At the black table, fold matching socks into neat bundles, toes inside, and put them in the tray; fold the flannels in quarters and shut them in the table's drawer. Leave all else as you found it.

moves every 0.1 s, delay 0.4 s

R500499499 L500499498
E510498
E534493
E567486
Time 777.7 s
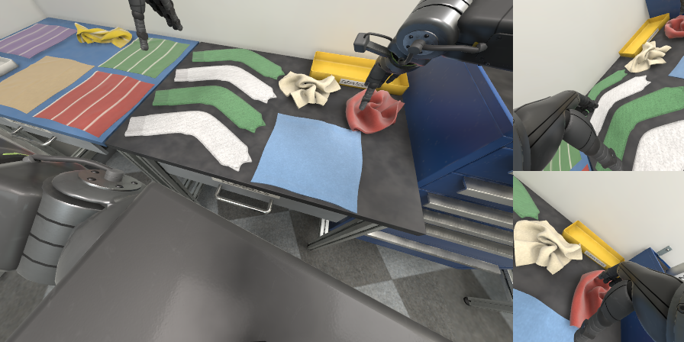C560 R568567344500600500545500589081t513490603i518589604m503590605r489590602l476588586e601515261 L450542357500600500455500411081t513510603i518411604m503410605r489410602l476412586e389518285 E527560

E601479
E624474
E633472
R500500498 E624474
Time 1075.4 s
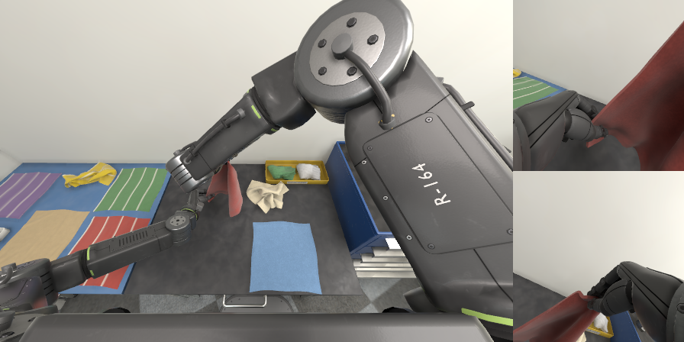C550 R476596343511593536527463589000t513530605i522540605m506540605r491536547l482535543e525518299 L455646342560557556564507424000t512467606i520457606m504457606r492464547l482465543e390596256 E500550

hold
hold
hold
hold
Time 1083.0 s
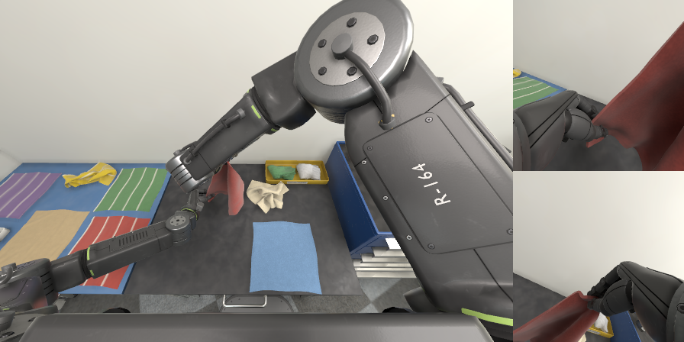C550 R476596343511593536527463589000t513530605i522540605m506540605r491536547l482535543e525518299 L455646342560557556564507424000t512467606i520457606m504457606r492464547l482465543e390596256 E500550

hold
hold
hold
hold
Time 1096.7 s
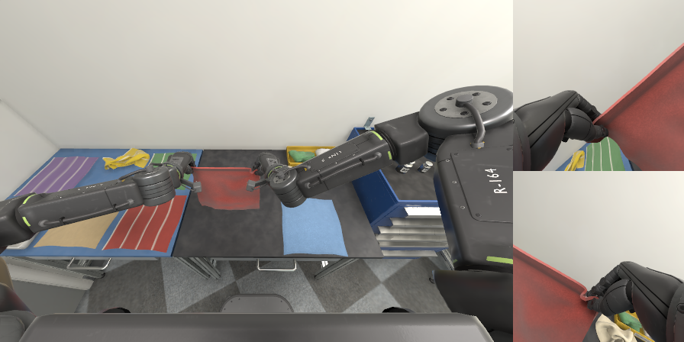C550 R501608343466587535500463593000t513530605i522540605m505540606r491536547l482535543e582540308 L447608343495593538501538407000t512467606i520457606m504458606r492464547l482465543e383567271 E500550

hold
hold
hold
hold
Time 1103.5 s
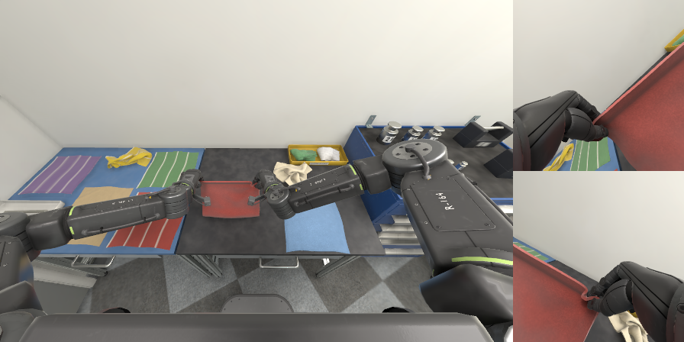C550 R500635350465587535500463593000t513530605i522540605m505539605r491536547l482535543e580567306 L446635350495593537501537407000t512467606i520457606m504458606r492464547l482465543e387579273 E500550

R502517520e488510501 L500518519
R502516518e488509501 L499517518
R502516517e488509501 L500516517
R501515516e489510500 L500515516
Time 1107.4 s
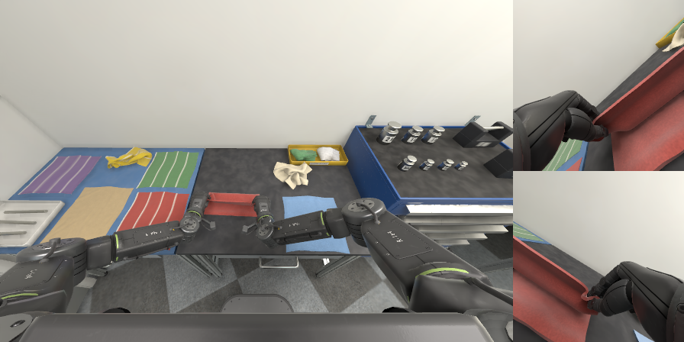C550 R499669344479581554504445584000t513530605i522540605m505540606r491536547l482535543e568601292 L445670348502584555497555416000t512467606i520457606m504458606r492464547l482465543e397599268 E500550

R501507494502501499500
hold
R502501499
hold
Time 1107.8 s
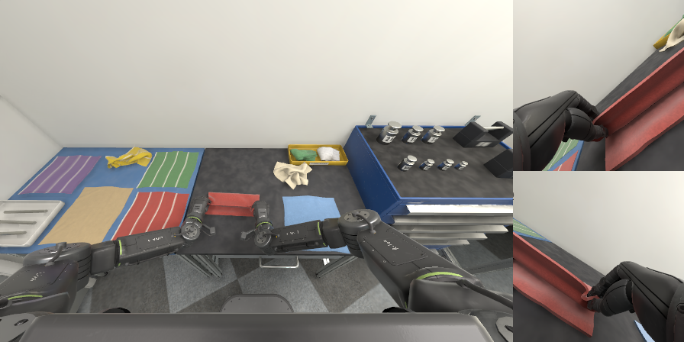C550 R499673341481580557504443582000t513530605i522540605m505540606r491536547l482535543e566606288 L445673346502582557496557418000t512467606i520457606m504458606r492464547l482465543e398601266 E500550

hold
hold
Rt501517494i496493497m500494496l500500501 Lt502483493i498509496m501506496
Rt500507497i499501500m501503499r500499503l501499503 Lt501493497i500501499m501499498r500501501l500500502
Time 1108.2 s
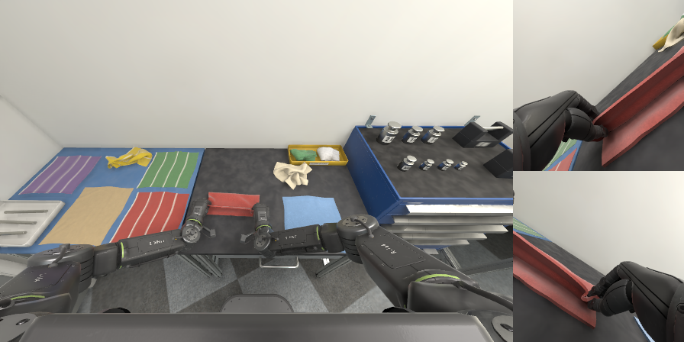C550 R499674341481580557504443582000t513530605i522540605m505540606r491536547l482535543e566608287 L445674346503582558496558418000t512467606i520457606m504458606r492464547l482465543e399602266 E500550

Rt500497499i499511501m500512500r500497505l501498505 Lt500505499i500489501m501490500r500501504l501502506
Rt499493500i499513501m500515500r500499504l501498506 Lt500510499i500487501m501488500r500502505
Rt499492500i498511499m499513500l500499504 Lt499511499i499487499m501488500l500501503
Rt499494500i499509499m500507500r500500502l500500503 Lt500507500i499494499m500494500l500500502
Rt500498500i500504500m500502500 Li499499499m500498500r500500502
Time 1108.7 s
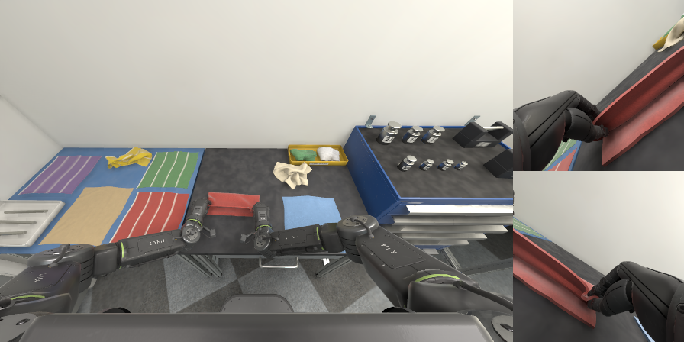C550 R499674341482580557504443582004t513530604i521546606m506547605r492534551l482533546e566608287 L445674346502582557496558418004t513468605i520452606m505452605r492465549l482467546e399602266 E500550

Rr500500502 Li500501500
Rm500499500r500500502 Lm500501500r500500502l500500501
Lt500499500r500500502
hold
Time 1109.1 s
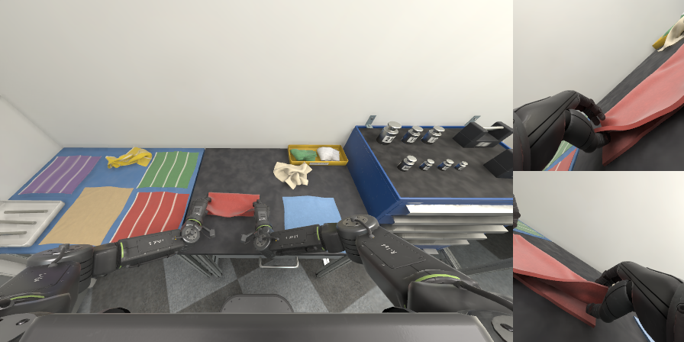C550 R499674341482580557504443582020t512523605i520556605m505556605r492534553l482533550e566608287 L445674346502582557496557418021t513477604i520444605m505444605r492466552l482467549e399602266 E500550

hold
hold
R500499499
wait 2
R500499494 L500498494
R501497488e506505493 L500497488
R502495483499500500500e511507489 L500495483
R503492481e515509485 L499493480499500500500
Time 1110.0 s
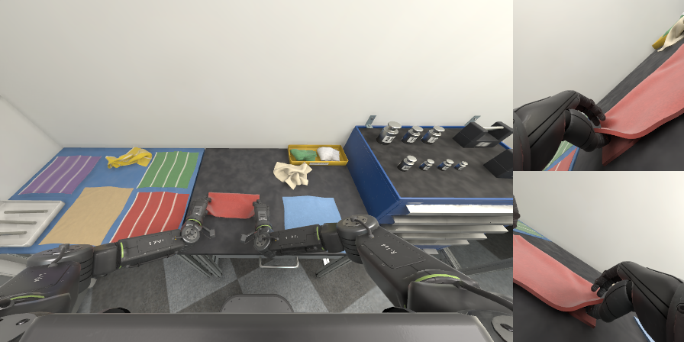C550 R499674341482580557504443582020t513523605i520556606m506555605r492534555l482533550e566608287 L445674346502582557496557418019t513476604i520445605m505445605r492466555l482467550e399602266 E500550

R504486481497501499500e517507485 L499488479498500500500
R504482481496502498500e518506485 L499484479496500500500
R504478486494502497500e518504487 L498480483495500500500
R505478492493502497500e516503489 L498479488494500500500
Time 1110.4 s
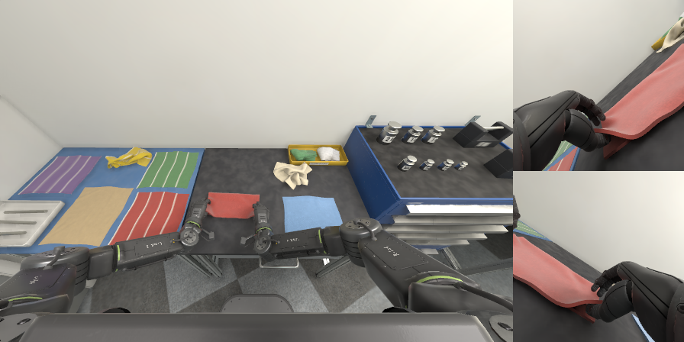C550 R499673337482581556504443582020t513523605i520556606m506555605r492534555l482533550e569609284 L445673341502582557496557418019t513476604i520445605m505445605r492466555l482467550e397601264 E500550

R505478497492501497500e514502490 L498478494492500500500
R505479500492502497500e512502491 L498479498491500501500
R506480501491502497500e509501494 L498480500491500501500
R506481502492502497500e507500496 L498480500491500501500
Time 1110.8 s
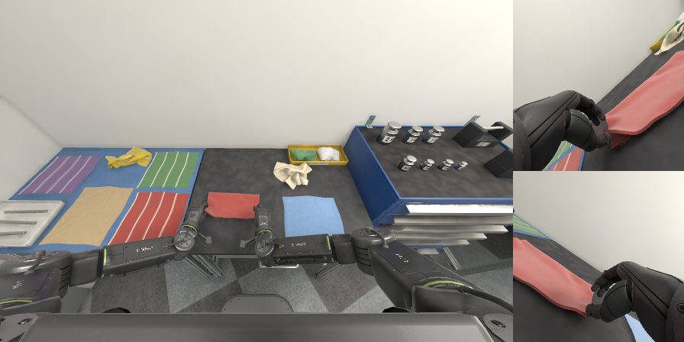C550 R500666332486585551504449586020t513523605i520556606m506555605r492534555l482533550e574611280 L444667335502585552496552415019t513476604i520445605m505445605r492466555l482467550e391596262 E500550

R506484502492502498500e506499498 L498482500491500500500
R506486502493501498500e505499499 L497483500492500500500
R505488502493501498500e503499499 L498486500493500500500
R505489502494501498500e502500498 L498488500494501500500
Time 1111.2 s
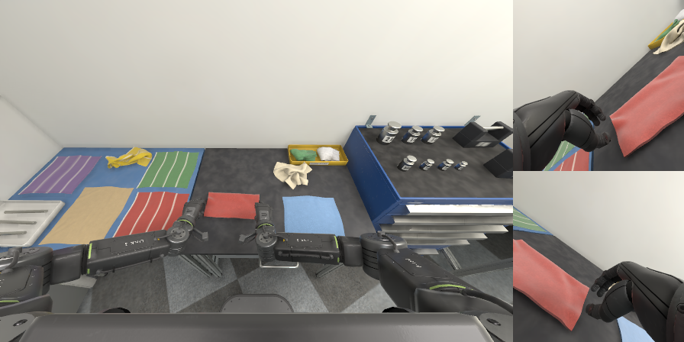C550 R502660332490590542504458591020t513523605i520556606m506555605r492534555l482533550e578611277 L443660335501590543496543410019t513476604i520445605m505445605r492466555l482467550e387590262 E500550

L499492500
R502496500 L499495499498500500500
hold
hold
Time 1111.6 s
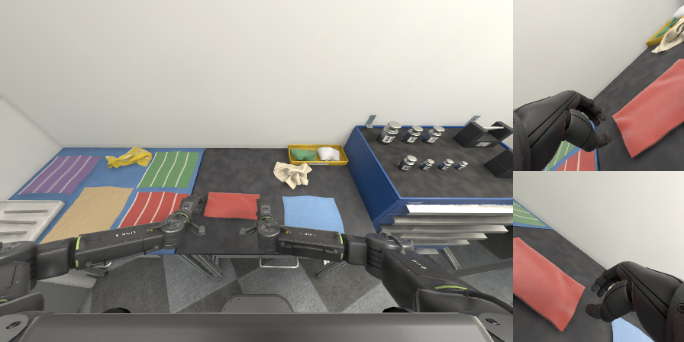C550 R504657333492593536504464593020t513523605i520556606m506555605r492534555l482533550e579611277 L442657335502593536496536407019t513476604i520445605m505445605r492466555l482467550e385586263 E500550

hold
R506499502500497500500 L505499501499504501500t500503500i500497500m500497500
R511498504500494499500 L508499502499508501500t500509500i500492500m500491500
R517497507500492499500 L512499504498511501500t500510500i500490500m500490500
